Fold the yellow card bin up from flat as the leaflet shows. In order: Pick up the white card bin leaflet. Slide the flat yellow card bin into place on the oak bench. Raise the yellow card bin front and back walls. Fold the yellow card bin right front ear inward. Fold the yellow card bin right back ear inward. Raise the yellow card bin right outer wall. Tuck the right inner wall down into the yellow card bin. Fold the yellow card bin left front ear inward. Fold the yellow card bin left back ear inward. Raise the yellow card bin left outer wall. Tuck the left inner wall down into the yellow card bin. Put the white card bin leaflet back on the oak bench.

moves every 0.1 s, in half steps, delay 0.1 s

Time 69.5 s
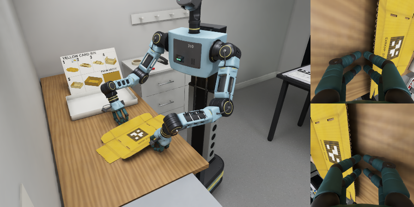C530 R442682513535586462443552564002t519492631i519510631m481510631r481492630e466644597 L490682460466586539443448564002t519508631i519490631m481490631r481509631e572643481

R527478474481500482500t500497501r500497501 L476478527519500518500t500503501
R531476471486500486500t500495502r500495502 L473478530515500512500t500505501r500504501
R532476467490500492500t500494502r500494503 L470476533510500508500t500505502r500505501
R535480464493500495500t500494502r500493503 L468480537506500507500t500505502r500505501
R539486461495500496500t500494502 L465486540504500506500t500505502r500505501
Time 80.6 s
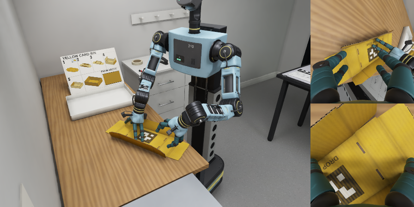C530 R460685493471595490469501595112t519405613i519594613m481593614r481407614e480645575 L501658446447578534445439557069t519543631i519458631m481457631r481543631e583641477

R534500539503532499500e557524507
R521500528501508498500e547520512
R507500520502484501500
R496502516502466501500
R490504515502456501500
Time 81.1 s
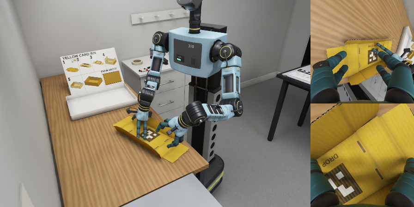C530 R464686499470595492473500596112t519405613i519594613m481593614r481407614e487649578 L501657446447578534445439557069t519543631i519458631m481457631r481543631e583641477

R490508515500456500500
R490510513500458500500
R494514509500470500500
R496516505500480500500
R497516503m500501499
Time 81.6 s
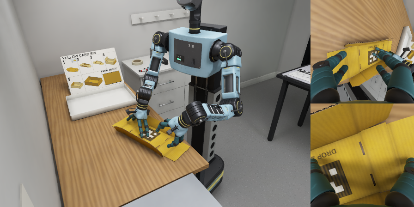C530 R462687500473595485449500586112t519405613i519594613m481595613r481405612e483650583 L502657446447578534445439557069t519543631i519458631m481457631r481543631e583641477

hold
hold
hold
R499514504 L467510485502492507500
Rm500499501 L437522469504486512500
L412538457506482517500
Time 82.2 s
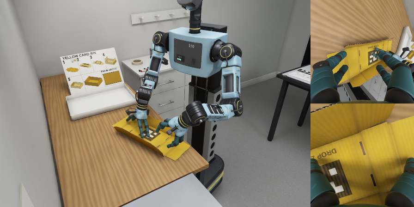C530 R462687500474595484449500586112t519405613i519594613m481595612r481405612e483650583 L499658445445577533445437555069t519543631i519458631m481457631r481543631e580641477

L409550458504482517500
Rr500501501 L418568468503484514500
Rm500498502 L435578485503490510500
L467562517502496505500
R499514504m500497503 L501536546502500501500
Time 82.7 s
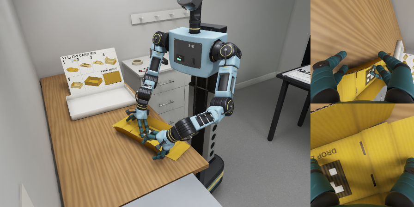C530 R462687500474595484449500586112t519405613i519594613m481596611r481405612e483650584 L482671438435570531447430547069t519543631i519458631m481457631r481543631e569639478

Rr500502502 L527514562503502497500
R499514504m500496503 L536506568504502495500
L526504570507502492500
Rm500496503 L507502569507500488500
Rm500497503r500503503 L478498567506500485500
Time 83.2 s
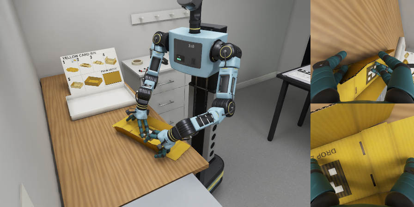C530 R462687500474595485449500586112t519405613i519594613m481595613r481404611e483650583 L487674451437571533445430545069t519543631i519457631m481457631r481543631e577646485

Rr500504503 L455496560503498486500
Rr500504504 L438496553503496488500
Rr500504504 L432494547503496488500
Rm500495504 L429494545502496490500
Rr500504504 L432492542502496490500
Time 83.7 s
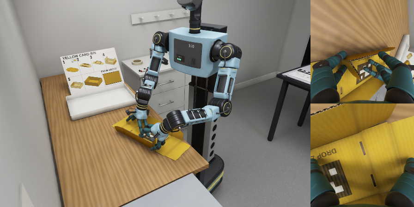C530 R462687500474595484449500586112t519405613i519594613m481596611r481404612e483650583 L479674461444575534438434543070t519543631i519456631m481454631r481543631e571646487

Rm500494505r500505504 L451494532i500502500m500504501
L475496514
Rr500506505 L512500492500502500500i500502500
L543500474501506503500m500502500
L572500457502512505500
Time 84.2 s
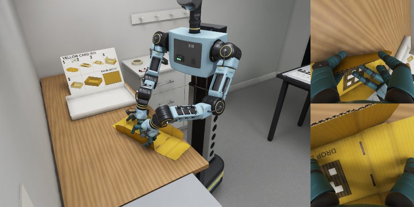C530 R462687500474595485449500586112t519405613i519594613m481595612r481405612e483650583 L472673466447578534435437542069t519543631i519457631m481458632r481543631e565644487

Rr500505504 L592500450506516507500
L609502457505518509500
L618502473507518509500i500499500m500499500
Rr500505504 L621502502506514507500m500498500
L619502525505512504500
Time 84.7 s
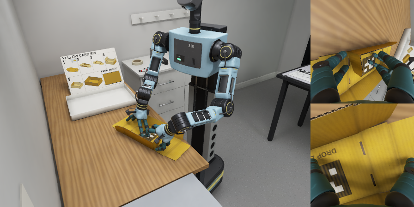C530 R462687500474595484448500586112t519405613i519594613m481595612r481405612e483650583 L493673458446573542443432546069t519543631i519458631m481459631r481543631e580647485

L615500545504508501500
L611500556504504501500
Rm500495504 L607500568
Rr500506504 L601500576504502501500
L591502587
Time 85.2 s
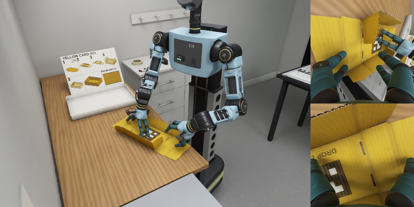C530 R462687500474595484448500586112t519405613i519594613m481595612r481405612e483650583 L517673467446571545446430547070t519543631i519457631m481457631r481543631e601651497

Rr500505504 L574506597
L537508609
L502508606
L466506564
L447504514
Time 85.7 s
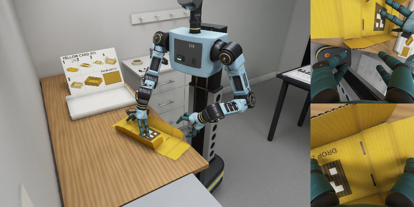C530 R462687500474595484448500586112t519405613i519594613m481595612r481406613e483650583 L527674488446571546447429547070t519543631i519457631m481457631r481543631e612651512

L439504470503504499500
L437502454500506500500
L434500459499508497500
L431496477495510496500
Rm500494505 L431496507493512495500
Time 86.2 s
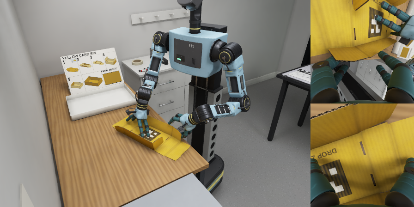C530 R462687500474595484448500586112t519405613i519594613m481595612r481406613e483650583 L515675483449571548448430548070t519543631i519457631m481457631r481543631e599653501

L434494532491512494500
Rr500504504 L437494551491512494500
L441492558493510495500i500502500
L444492562493510495500i500503500
Rr500506505 L446492561495508496500i500504500
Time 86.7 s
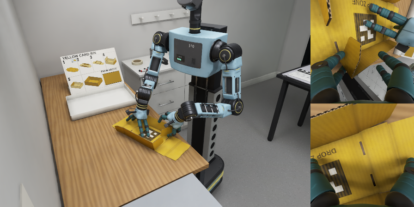C530 R462687500474595485448500586112t519405613i519594613m481595613r481404611e483650583 L502674490456576548449435556073t519543631i519454631m481455631r481543631e589653499

L461494545495506496500i500505500
Rr500507506 L481496521m500503500
L511498489500500500500
L532498463503496503500
L546496447505492504500
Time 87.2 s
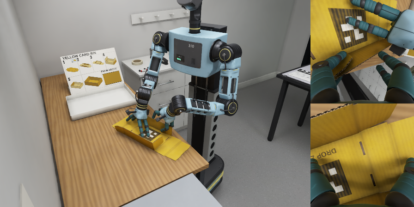C530 R462687500474595485448500586112t519405613i519594613m481595613r481405612e483650583 L497673495459578548450437559068t519543631i519458631m481458631r481543631e587653499

L550492442505488504500m500500499
Rr500507505 L550488442505486504500
L547486445503488503500i500499500
L534490464503492503500m500499500
L518496481502496501500i500498500
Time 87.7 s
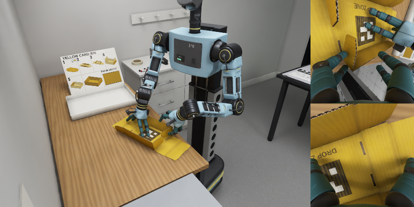C530 R462687500474595484448500586112t519405613i519594613m481595612r481406613e483650583 L507670483452575547447433553068t519543631i519459631m481458631r481543631e594652498

Rr500505504
hold
L497500501
Rr500505504
L501498492500498500500t500491500i500510500m500510500r500491500
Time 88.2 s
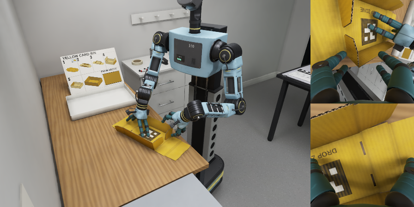C530 R462687500474595484448500586112t519405613i519594613m481595612r481406613e483650583 L509670482452574546447433552070t519543631i519457631m481457631r481543631e595652498

L509496471498496499500t500489500i500512500m500513500r500488500
Rm500493506r500505504 L520496443499494497500t500489500i500512500m500512500r500488500
L534498414497492497500t500488500i500512500m500512500r500488500
L543504395497492497500t500488500i500512500m500512500r500488500
L551516387t500487500i500512500m500512500r500487500
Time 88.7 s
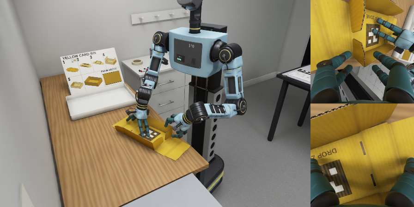C530 R462687500474595484448500586112t519405613i519594613m481595612r481406613e483650583 L512670474451575545445434551044t519530632i519470631m481470631r481530631e595651494

L553524392t500487500i500512500m500512500r500487500
L549526403t500488500i500512500m500512500r500487500
L542524420496500499500t500493499i500505500m500507500r500494499
Rr500504504 L533518438t500496499i500505500m500505500r500494499
L524514456t500497499i500503499m500502499r500496499
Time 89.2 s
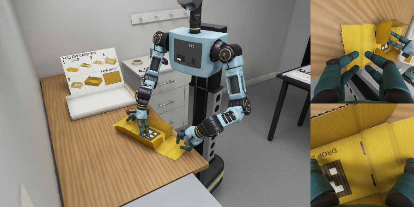C530 R462687500474595484448500586112t519405613i519594613m481595612r481406613e483650583 L523674450451576543443434550009t519511631i519486631m481487631r481513631e597646484

Rm500492506 Lt500494498i500508497m500507497r500492497
Rr500506505 L504502491499498497500t500499500i500502500m500501500r500499500
Lt500498499i500505498m500505498r500496498
Rr500507506 Lt500503501i500499501m500499501r500503501
Rm500494505 Li500499501m500499501r500502501
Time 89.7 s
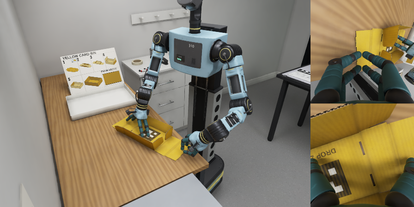C530 R462687500474595485448499586112t519405613i519594613m481593613r481405612e483650583 L525676446451576542442436550000t519508630i519492630m481492629r481507629e597645483

hold
Rm500494505
Rr500507506 L497500501r500501501
L497502501
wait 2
L497500501
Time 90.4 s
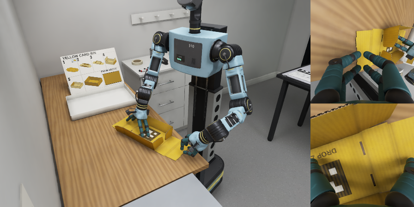C530 R462687500474595484448500586112t519405613i519594613m481595613r481405612e483650583 L525676446451577542442436550004t519510631i519490631m481490631r481510631e597645483

hold
Rr500507506
hold
L497518503
L493540506500502500500
L493546506
Rr500508506 L493536506
L493518506
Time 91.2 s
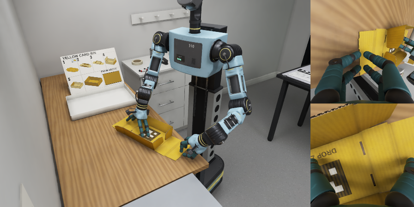C530 R462687500474595484448500586112t519405613i519594613m481595613r481405612e483650583 L524682446452576543443435551004t519510631i519490631m481490631r481510631e596646484

L490506509
L486502514
Rr500506505 L483502517i500497501
L483500515m500497502
L483500515i500497502
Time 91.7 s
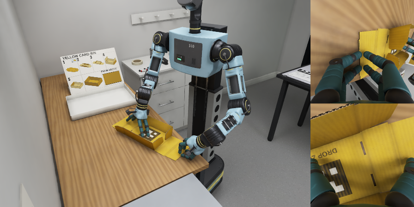C530 R462687500474595484448500585112t519405613i519594613m481595612r481406613e483650583 L522683448452577542443436551002t519510631i519491630m481491630r481510631e596646484

L483498515499500497500m500497502
Rr500506505 L483496515495500496500i500498501
L484492513494500493500
L487488510494502493500i500501500
L490484509496500494500i500503500m500503500
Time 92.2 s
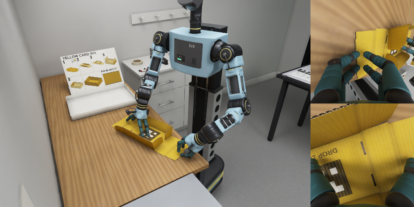C530 R462687500474595484448500585112t519405613i519594613m481595612r481406613e483650584 L521681449454579540440439553008t519510631i519486632m481486632r481510631e595646484

Rm500492507 L490478509i500505499m500505499
L490474509i500508498m500507498
Rr500505504 L487474510i500509497m500509497
L484472513i500510497m500510497
Rm500491508 L480472518i500511496m500511496
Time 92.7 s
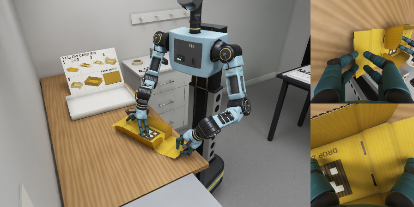C530 R462687500475595484448501585112t519405613i519594613m481596612r481406613e483650584 L520677450456581538439442554010t519510631i519484633m481484633r481510631e595646484

L475474520i500512496m500511496
Rm500490508r500504503 L473480524i500512496m500512496
L473486524m500510496
Rm500489509r500503503 L474492522i500508498m500507498
Rr500503502 L481498516502502501500i500503500
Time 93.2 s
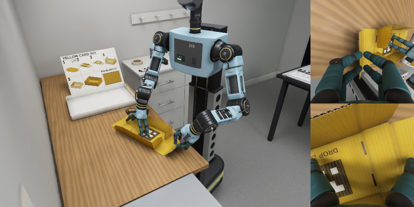C530 R462687501475595484448501585112t519405613i519594613m481595612r481407614e483650584 L517671453456581538439442554000t519510631i519496628m481496628r481511631e593646484

Rr500503503 L490502509i500499501m500499501
Rr500503503 L506504496i500497502m500497502e512494492
L523506481i500495503m500495503e528486483
L538516468i500494503m500494503e535482482
Rm500490508 L546526460i500494502m500494502e533486487
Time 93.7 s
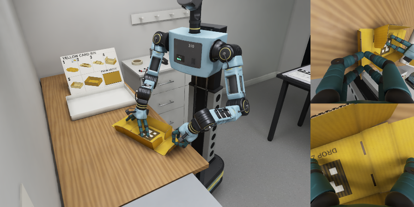C530 R462687501474595485448500585112t519405613i519594613m481595613r481405612e483650584 L517671452456581539439441554000t519511631i519495630m481495630r481511632e596644482

L538524468
Rm500490508r500505504 L523516481
hold
hold
Rr500504504
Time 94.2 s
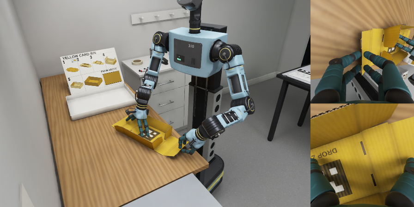C530 R462687501474595484448500585112t519405613i519594613m481595613r481406613e483650584 L523675447456581539440441554004t519510631i519490631m481490631r481511631e599643481

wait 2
Rr500505504 L497500503t500503500i500496500m500496500r500503500
L494502504t500515500i500484500m500484500r500515500
L494516504t500517500i500483500m500483500r500517500
L494532504m500486500
L488534508501498503500
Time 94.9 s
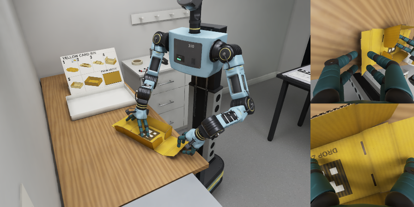C530 R462687501474595484448500585112t519405613i519594613m481595613r481406613e483650584 L523676447456581539440441554031t519524631i519477631m481477631r481523632e598644481

L481526516503500503500
L471512525504500506500t500501500
L467504530506500507500i500499500
L458502535506500507500
Rr500503503 L455502538506500507500i500498500m500498500
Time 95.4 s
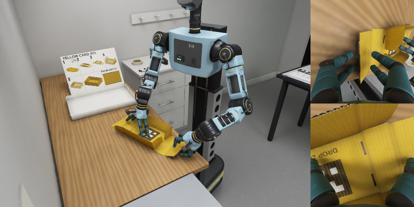C530 R462687501474595484448500585112t519405613i519594613m481595613r481406613e483650584 L518680451453578541441438552038t519528631i519474631m481474631r481528631e596646483

L452500539504500506500m500497500
L454498540504500506500i500497500
L460492536504500506500
L464484531m500497501
L468474526503500503500
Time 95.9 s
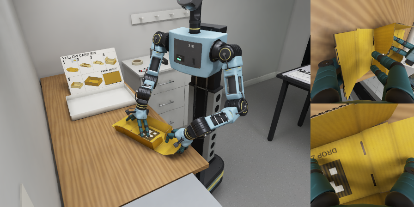C530 R462687501474595485448500585112t519405613i519594613m481594613r481405612e483650583 L509679459451575543444434550041t519528631i519471631m481471631r481528631e592648486

L471466525
L471462525i500502500m500502500
Rr500505505 L470462527i500503500m500503500
L467466530i500504500m500504499
Rr500506505 L464472531i500505500m500505499
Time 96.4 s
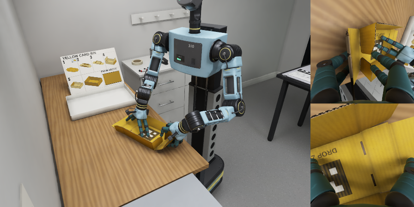C530 R462687501474595485448500585112t519405613i519594613m481594613r481405612e483650584 L504673464450575544444433550044t519528631i519468631m481468632r481528631e589648486

L466480527i500506500m500505499
L472488523m500505500
Li500505500
L494498504m500504500
L516502487
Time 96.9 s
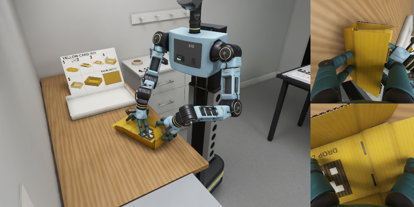C530 R462687501474595484448500585112t519405613i519594613m481595613r481406613e483650584 L497669469450575544444433550041t519528631i519471632m481472631r481528631e585648487

L536504469i500504499
L558498452i500504499m500503499
L570486442
L577470436i500502499m500500499
L578462432i500499500m500498500e552468460
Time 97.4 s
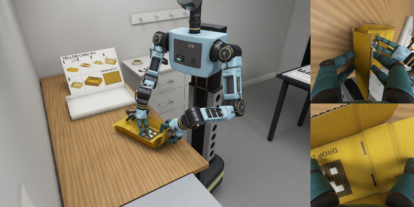C530 R462687501474595484448500585112t519405613i519594613m481595613r481406613e483650584 L507668461449574544445433549037t519528631i519475631m481475631r481528631e591647484

L581478431504500501500i500497500e556466462
L581504431505500504500
L563548448506500507500
L541576467504500506500m500499500
Rr500504504 L518568486
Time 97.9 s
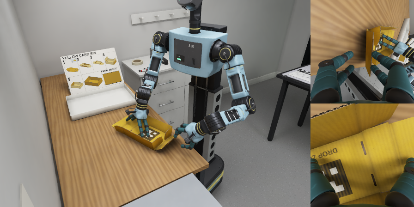C530 R462687501474595484448500585112t519405613i519594613m481595613r481406613e483650584 L522668448447572546447430547039t519528631i519473631m481473631r481528631e600642480

L506540496
hold
hold
hold
Rr500506505
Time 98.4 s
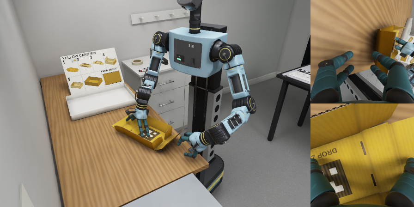C530 R462687501474595485448500585112t519405613i519594613m481594613r481405612e483650584 L524675446447571546447429547039t519528631i519472631m481472631r481528631e600643480

L491506505
L478520517
L465524529
L458518537
L454500540
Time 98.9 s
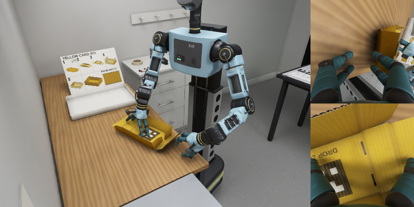C530 R462687501474595484448500585112t519405613i519594613m481594613r481406613e483650584 L519678450447571546447429547039t519528631i519472631m481472631r481528631e598644482

L454486540
L452474539
L452468539
L452466539497498501500
L452464539492492503500
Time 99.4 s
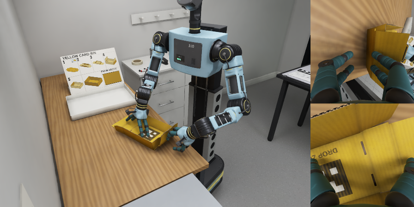C530 R462687501474595484448500585112t519405613i519594613m481594613r481406613e483650584 L509673459447571546447430547039t519528631i519472631m481472631r481528631e594646484

L452466535484486502500
L455472532477482499500
L457482526469482497500r500502500
Rr500505504 L458488524464482492500r500503500
L460494521459484490500r500504500
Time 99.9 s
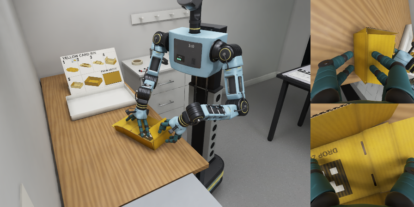C530 R462687501474595484448500585112t519405613i519594613m481594613r481406613e483650584 L500668465444578526440439553039t519528631i519472631m481472631r481525630e594648487

L460498519458484488500
L464504516456486485500r500505501
L467506513456488487500r500505501
Rr500504503 L476510506455488489500
L487514495456490491500
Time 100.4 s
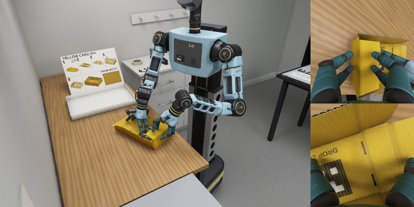C530 R462687501474595484448500585112t519405613i519594613m481594613r481406613e483650584 L494668467450586495430463562040t519528631i519472631m481472631r481530631e590649488

L494516489457490494500
L497516486459492495500r500499501
L494516489458494497500r500497500
Rr500503503 L491518490458494497500r500495500
L488524491457496496500r500492500
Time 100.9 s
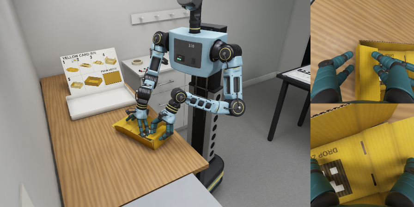C530 R462687501474595484448500585112t519405613i519594613m481594613r481406613e483650583 L492670465452581467426483565040t519528631i519472631m481472631r481537631e590649489

Rm500490508 L487530490458496497500r500488500
L487536490459496495500r500485500
L487540489462498494500r500482500
L489522489467500498500r500487500e497500501
Rm500491507r500506505 L496522488473500498500
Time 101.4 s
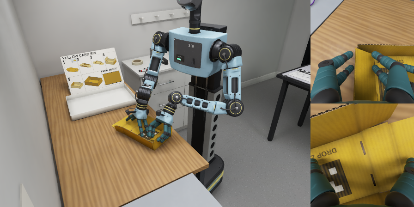C530 R462687501474595485448499585112t519405613i519594613m481594613r481404611e483650583 L489673464453571448425499566040t519528631i519472631m481472631r481531631e590650492

L500528478480498496500r500489500
Rm500492507 L504532474484498496500r500489500
Rr500506505 L505534470488498493500
hold
Rm500492507 Lr500487501
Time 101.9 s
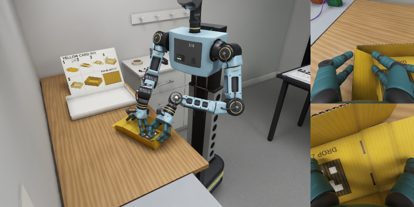C530 R462686501474595484448500585112t519405613i519594613m481594613r481406613e483650583 L489673464451564441426505567040t519528631i519472631m481472631r481531630e591650491

Rm500493506 Lr500485501
L502532473494496493500
Lr500483501
hold
L501530475495496491500r500482501
Rm500493506r500505504 L502524479501496492500r500481501
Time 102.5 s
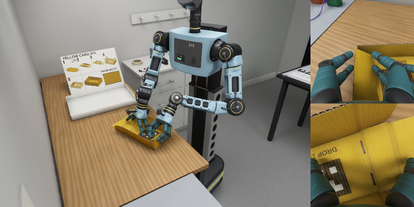C530 R462686501474595484448500585112t519405613i519594613m481594613r481406613e483650583 L490673464450564441426504567040t519528631i519472631m481472631r481531631e591650491

L500516483509496493500
L500508489520496493500r500481500
L500498496528496494500r500481499
L503492499534498494500
L506488502536500495500r500483497
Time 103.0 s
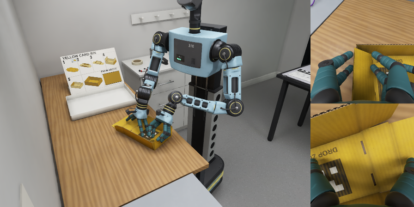C530 R462687501475595484447500585112t519405613i519594613m481595612r481406613e483650584 L489672465453574453425495566040t519528631i519472631m481472631r481526634e589650491

Rr500504503 L509484504537502497500r500485496e494492487
Rr500503503 L513482505539504500500r500489495
L513482505540506501500r500494496
L511484504542508503500r500499497
L512486503537508504500m500501500r500502498
